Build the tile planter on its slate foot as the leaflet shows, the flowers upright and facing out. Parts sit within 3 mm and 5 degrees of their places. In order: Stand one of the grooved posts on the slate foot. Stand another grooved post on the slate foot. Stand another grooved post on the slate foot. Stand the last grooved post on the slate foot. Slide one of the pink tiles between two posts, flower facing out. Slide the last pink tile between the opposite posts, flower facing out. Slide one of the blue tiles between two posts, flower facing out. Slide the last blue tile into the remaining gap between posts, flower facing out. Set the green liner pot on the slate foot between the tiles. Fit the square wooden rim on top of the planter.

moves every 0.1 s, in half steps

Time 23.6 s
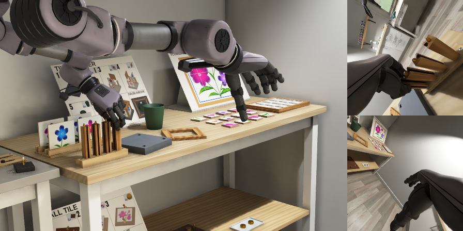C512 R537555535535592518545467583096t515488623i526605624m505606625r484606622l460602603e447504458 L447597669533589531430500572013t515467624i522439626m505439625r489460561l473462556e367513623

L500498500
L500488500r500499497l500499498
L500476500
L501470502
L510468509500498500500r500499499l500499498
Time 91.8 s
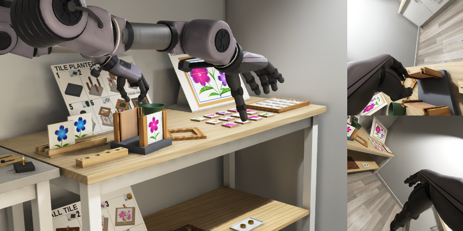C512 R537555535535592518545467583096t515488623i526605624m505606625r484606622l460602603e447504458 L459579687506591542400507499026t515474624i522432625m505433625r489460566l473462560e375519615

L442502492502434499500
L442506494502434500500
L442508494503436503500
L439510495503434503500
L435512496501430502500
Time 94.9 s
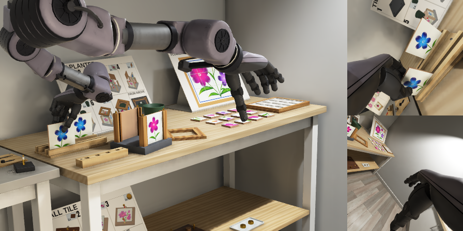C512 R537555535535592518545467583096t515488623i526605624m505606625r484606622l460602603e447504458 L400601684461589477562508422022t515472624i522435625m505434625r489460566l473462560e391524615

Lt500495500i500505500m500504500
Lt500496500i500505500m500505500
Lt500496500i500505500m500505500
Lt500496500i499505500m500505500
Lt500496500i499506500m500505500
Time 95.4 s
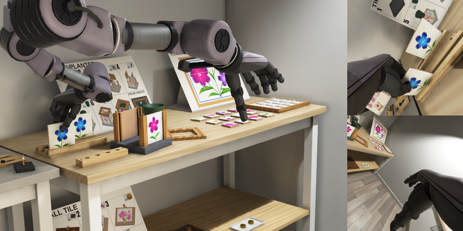C512 R537555535535592518545467583096t515488623i526605624m505606625r484606622l460602603e447504458 L400601683461589477562508422008t515465624i521442626m505442625r489460566l473462560e391524615

Lt500495500i499506500m500505500
Lt500495500i499506500m500505500
Lt500500499i500502499m500505500
Lt501493498i500506498m500502499
Lt503479491i499511495m500507495r500500498l500500498
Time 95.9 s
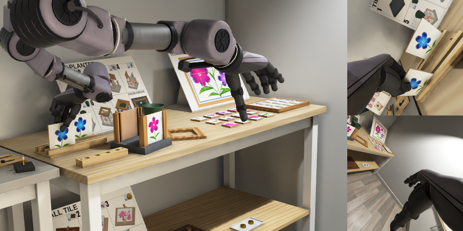C512 R537555535535592518545467583096t515488623i526605624m505606625r484606622l460602603e447504458 L400601684461589477562508422002t515464624i521446626m505447625r489460566l473462560e391524615

Lt504467484i499517492m500512492r500500497
Lt505465482i498519491m500514491r500500497l500500497
L500500500t505467483r500500497
Lr500500497l500500498
Lm500514492r500500497l500500498
Lr500500497l500500498
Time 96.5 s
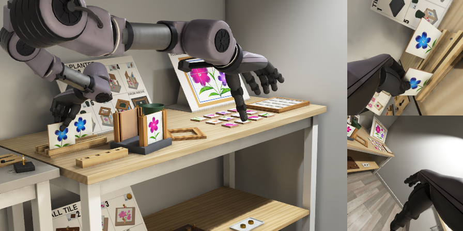C512 R537555535535592518545467583096t515488623i526605624m505606625r484606622l460602603e447504458 L400601683461589477562508422000t515461624i521446626m505447624r489460560l473462555e391524615

hold
L500492500r500499497l500499498
L500480500
L500466500
L502454500500502500500r500499499l500499498
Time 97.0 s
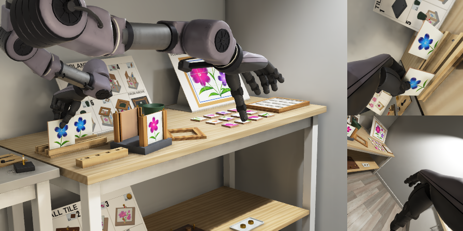C512 R537555535535592518545467583096t515488623i526605624m505606625r484606622l460602603e447504458 L400597683461589477562508422000t515461624i521446626m505447624r488459557l473461553e389524614

L512444501500512500500
L527436500498524500500
L552432498498540500500
L579432499500554500500
L599438498500564500500
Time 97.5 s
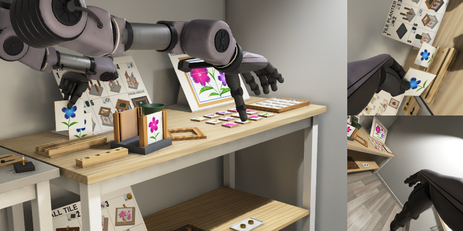C512 R536555535535592518546467583096t515488623i526605624m505606625r484606622l460602603e447504458 L411580684456589489538507408000t515461624i521446626m505447624r488458556l472460551e385524608

L605448499500566500500
L609454500500570500500
L609458500500570500500
L605464501500568500500
L606468504500570498500
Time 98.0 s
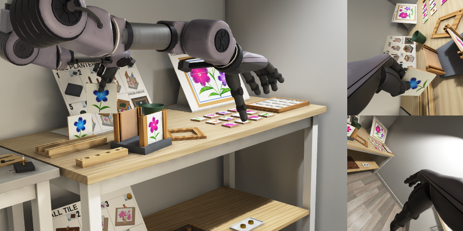C512 R537555535536592518546467583096t515488623i526605624m505606625r484606622l460602603e446504458 L438568685457589515479507403000t515461624i521446626m505447624r488458556l472460551e394526598

L596476503500568498500
L578486503500558498500
L555496503500546498500
L533508502500532498500
L514516501500518498500
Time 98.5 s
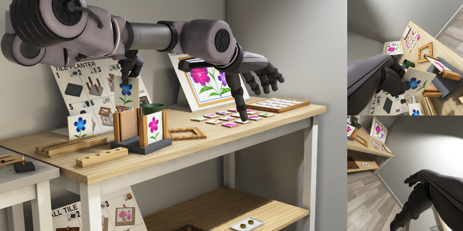C512 R537555535536592518545466583096t515488623i526605624m505606625r484606622l460602603e447504458 L456565687469589534437507423000t515461624i521446626m505447624r488458556l472460551e398527596

L504520499499508498500
L502518500
L500514500
L500508500
L500504500
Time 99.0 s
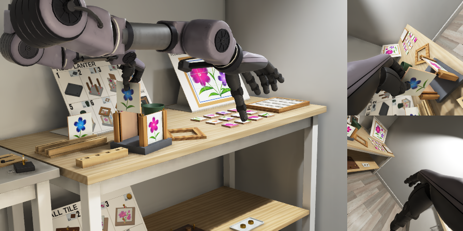C512 R537555535535592518545467583096t515488623i526605624m505606625r484606622l460602603e447504458 L457569687471589534434507425000t515461624i521446626m505447624r488458556l472460551e397527597

hold
hold
Lt505468484i498520490r500499500l500499500
hold
hold
L500500500
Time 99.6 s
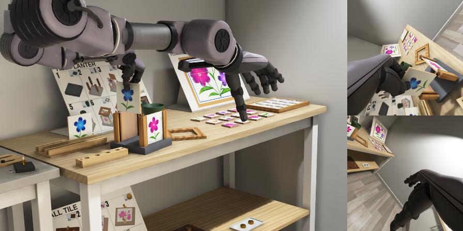C512 R537555535535592518545467583096t515488623i526605624m505606625r484606622l460602603e447504458 L457570687471589534434507425000t515461624i521447626m505447624r488457556l472459551e397527597

L500504500500502498500
L500508500
L498508500500502498500
L500508500
L500510500
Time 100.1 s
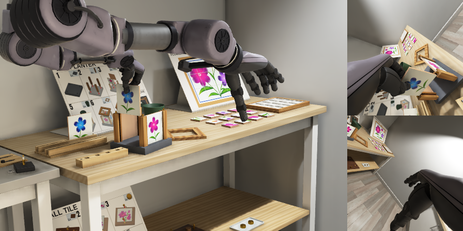C512 R537555535535592518545467583096t515488623i526605624m505606625r484606622l460602603e447504458 L457572687472589535433508426000t515461624i521447626m505447624r488457556l472459551e396527597

L502510500
L502508500
L500510500
L500512500
L499510498
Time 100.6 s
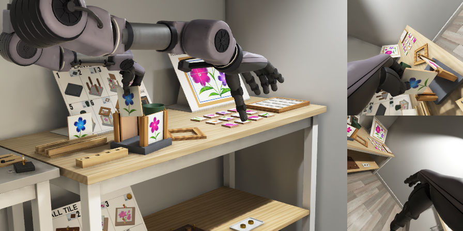C512 R536555536535592518545466583096t515488623i526605624m505606625r484606622l460602603e447504458 L457573688473589535433509426000t514461624i521447625m505447625r488457556l472459551e396527597

L500498498
hold
L500500498
hold
hold
hold
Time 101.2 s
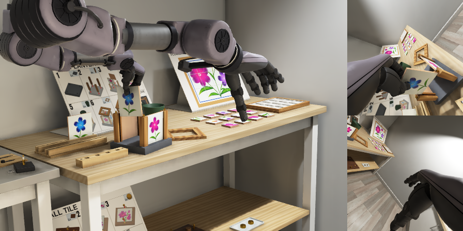C512 R537555535535592518545466583096t515488623i526605624m505606625r484606622l460602603e447504458 L457573687473590535433509426000t514461624i521447625m505447625r488457556l472459551e396527597

L500492498
L500484498
L500484500
L500488502
hold
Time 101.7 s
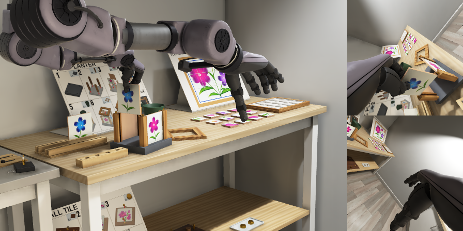C512 R537555535535592518545467583096t515488623i526605624m505606625r484606622l460602603e447504458 L457570687473590535433508426000t514461624i521447625m505447625r488457556l472459551e396527597

L500496500
hold
Lt507468484
hold
hold
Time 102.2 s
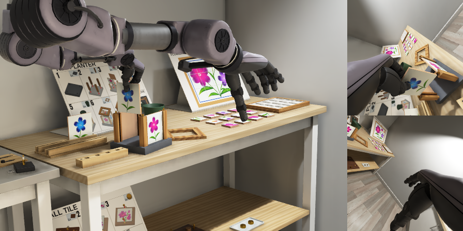C512 R537555535535592518545467583096t515488623i526605624m505606625r484606622l460602603e447504458 L457570687472590535433508426000t515461624i521447625m505447625r488457556l472459551e396527597

L502502500502496500500
L502504500504492501500
L502508499504492501500
L502510500
L502512500502498500500
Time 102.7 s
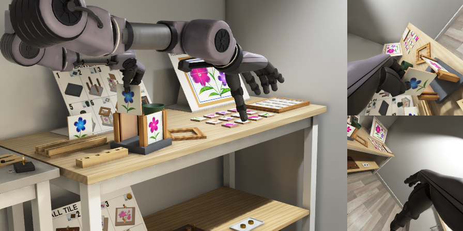C512 R537555535535592518545467583096t515488623i526605624m505606625r484606622l460602603e447504458 L457572687470589536437510423000t515461624i521447625m505447625r488457556l472459551e398527596

L500510500
L500510498
L500512500
L500510500
hold
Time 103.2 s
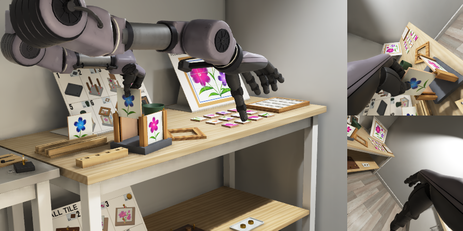C512 R537555535535592518545467583096t515488623i526605624m505606625r484606622l460602603e447504458 L457575687470588536437510423000t515461624i521447625m505447625r488457556l472459551e398527596

hold
hold
L500514500
L500528500
L500542500
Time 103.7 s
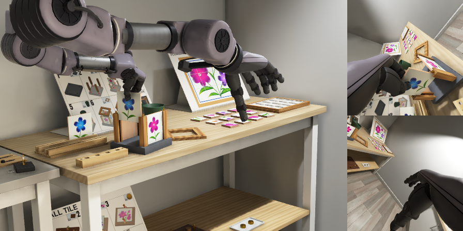C512 R537555535535592518545467583096t515488623i526605624m505606625r484606622l460602603e447504458 L457578687470588536437510423000t515461624i521447625m505447625r488457556l472459551e398527596

L500552500
L500556500
L500554500
L500550500
L500546500
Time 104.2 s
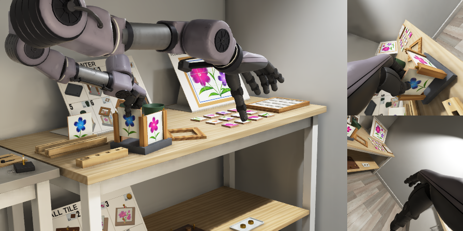C512 R537555535535592518545467583096t515488623i526605624m505606625r484606622l460602603e447504458 L457593687470588536437510423000t515461624i521447625m505447625r488457556l472459551e400527598

L500536500
L500522500
L500510500
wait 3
L500500500t502483494i499510496m500508496
Lt499500500i500501500m500501500
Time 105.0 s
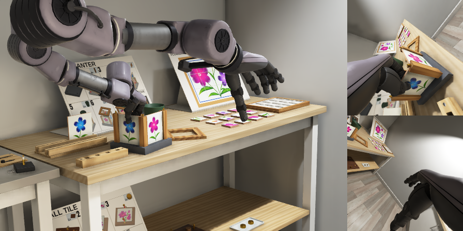C512 R537555535535592518545467583096t515488623i526605624m505606625r484606622l460602603e447504458 L457597687470588536437510423000t515462624i521447625m505447625r488457556l472459551e401527600

Lt500501500i500499500m500499500
hold
Lt501500499i500499499m500499499
hold
Lt500504500i500495500m500495500
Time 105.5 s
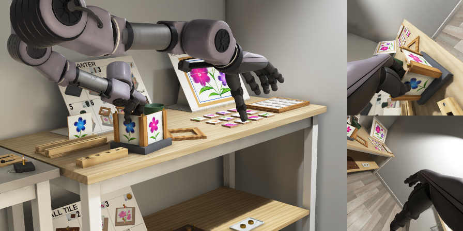C512 R537555535535592518545467583096t515488623i526605624m505606625r484606622l460602603e447504458 L457597687470588536437510423005t515464624i521444625m505444624r488457556l472459551e401527600

Lt500509500i501489500m500491500r500502505l500502504
Lt500510500i501489500m500489500r500501505l500501504
Lt500506500r500501505l500501504
Lr500501505l500501504
Lm500499501r500501505l500501504
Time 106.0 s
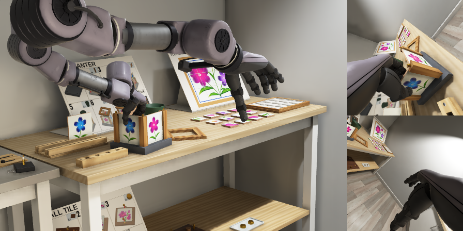C512 R537555535535592518545467583096t515488623i526605624m505606625r484606622l460602603e447504458 L457597687470588536437510423026t515474624i522433625m505433625r489460564l473462557e401527600

Ll500501503
hold
hold
L500486500
L500470500
L500458500
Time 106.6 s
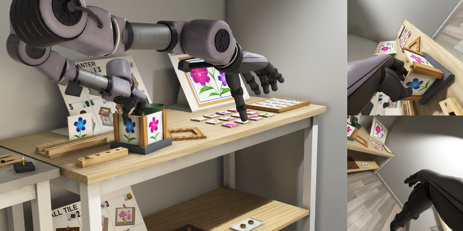C512 R537555535535592518545466583096t515488623i526605624m505606625r484606622l460602603e447504458 L457594687470588536437510423026t515474624i522432625m505433625r489460566l473462559e401527599

L500450502500498500500
L492448506500488500500
L480452514498476500500
L458466527498462500500
L437476540498446500500
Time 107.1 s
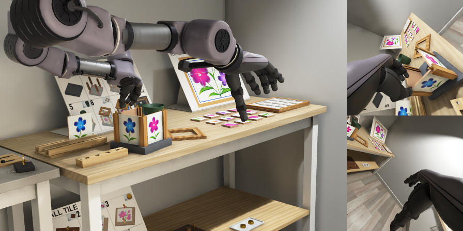C512 R537555535535592518545466583096t515488623i526605624m505606625r484606622l460602603e447504458 L453582689466589530450510414026t515474624i522432625m505433625r489460566l473462559e399527599

L419488552498436500500
L413498559498432500500
L409508560498430500500
L406512563498426500500
L406516563500426500500
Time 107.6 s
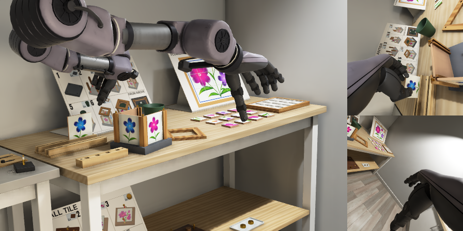C512 R537555535535592518545466583096t515488623i526605624m505606625r484606622l460602603e447504458 L430583702457590503508508401026t515474624i522432625m505433625r489460566l473462559e398525617

L413518561500430498500
L421526554500434498500
L435532546500442498500
L456538528500456500500
L478538515500474500500
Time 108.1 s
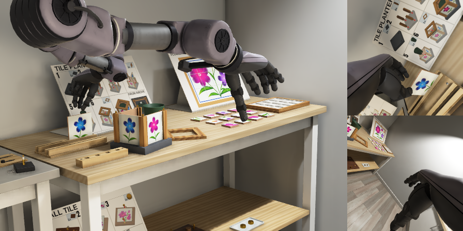C512 R537555536535592518545466582096t515488623i526605624m505606625r484606622l460602603e447504458 L412590714463591481558507419026t515474624i522432625m505433625r489460566l473462559e405520635

L493544504500488500500
L498544501
L500536500
L500526500
L502516500
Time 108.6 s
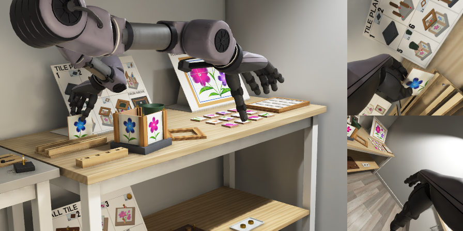C512 R537555535536592518545467583096t515488623i526605624m505606625r484606622l460602603e447504458 L411599714464591479562507422026t515474624i522432625m505433625r489460566l473462559e414518639

L500510500
hold
L500502502
hold
L500502500
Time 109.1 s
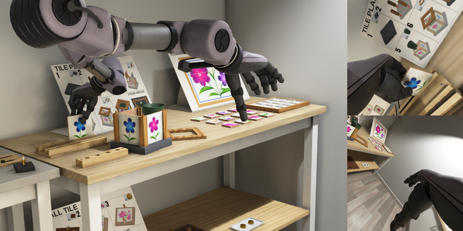C512 R537555535535592518545466583096t515488623i526605624m505606625r484606622l460602603e447504458 L411601714464591479562507422026t515474624i522432625m505433625r489460566l473462559e415517640

hold
hold
L502498500
L502496500i500501500m500502500
Lt500496501i500504500m500505500
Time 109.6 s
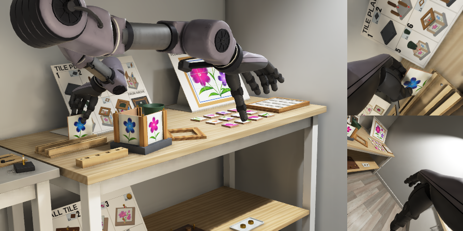C512 R537555535535592518545467583096t515488623i526605624m505606625r484606622l460602603e447504458 L411600714464591479562507422025t515474624i522433625m505434625r489460566l473462559e415517640

Lm500505500
Lt500496500i500505500m500506500
Lt500494500i500505500m500506500
Li500505500m500506500
Lt500495500i500505500m500506500
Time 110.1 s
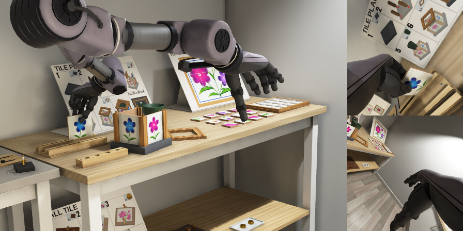C512 R537555535535592518545467583096t515488623i526605624m505606625r484606622l460602603e447504458 L411600714464591479562507422009t515466625i522441625m505443626r489460566l473462559e415517640

Lt500495500i500505500m500506500
Lt500495500i500505500m500506500
Lt500498500i500505500m500501500
Lt500497499i500503500m500502499
Lt502484494i500506497m500508495r500500499l500500499
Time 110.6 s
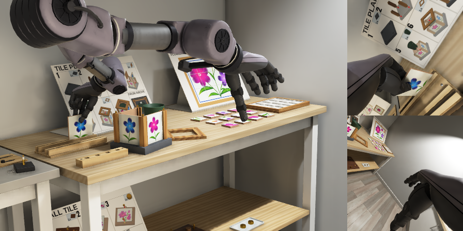C512 R537555535535592518545467583096t515488623i526605624m505606625r484606622l460602603e447504458 L411600714464591479562507422002t515464625i521446626m505447626r489460566l473462559e415517640

Lt503472487i499512494m500514492r500500497l500500497
Lt505464482i499516492m500518490
Lm500518489r500500497l500500498
Lt505467483i499517492r500500497l500500498
Ll500500498
Lr500500497l500500498
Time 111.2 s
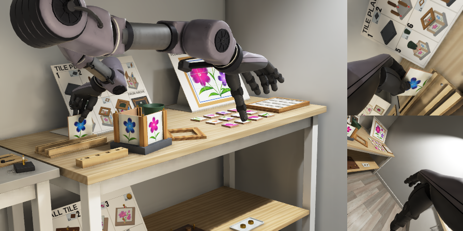C512 R537555535535592518545467583096t515488623i526605624m505606625r484606622l460602603e447504458 L411601714464591479562507422000t515461624i521446625m505447626r489460561l473462555e415517640

hold
L500496502r500499497l500499498
L500486500
L500472500
L500466500500504500500r500499498l500499498
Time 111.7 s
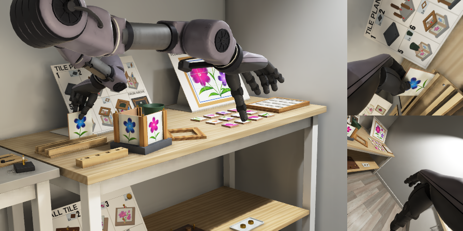C512 R537555535535592518545467583096t515488623i526605624m505606625r484606622l460602603e447504458 L411597714464591480562507422000t515461624i521446625m505447626r488459557l473461552e412518639

L500462500500510500500
L504460499498524501500
L509456498498540501500
L513460497496554501500
L516470494496562501500
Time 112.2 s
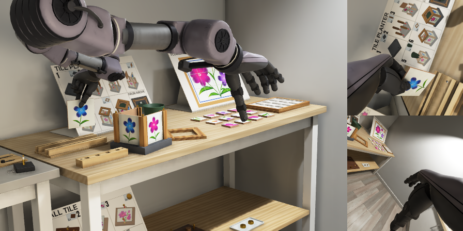C512 R537555535535592518545467583096t515488623i526605624m505606625r484606622l460602603e447504458 L413586714458590491533506406000t515461624i521446625m505447626r488458556l472460551e398521632

L520478493494568499500
L519482488494570499500
L516484487494570499500
L516488483495570497500
L516490483495570497500
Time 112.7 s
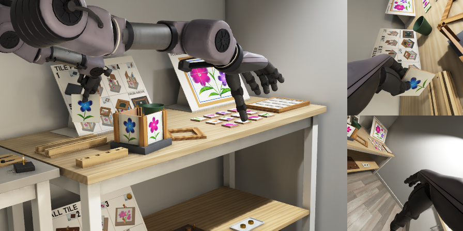C512 R537555535535592518545467583096t515488623i526605624m505606625r484606622l460602603e447504458 L418582712460591513471501404000t515461624i521446625m505447626r488458556l472460551e379519624

L515490481493570496500
L513490481493568494500
L512492478494568492500
L510492476494570492500
L508490475493568494500
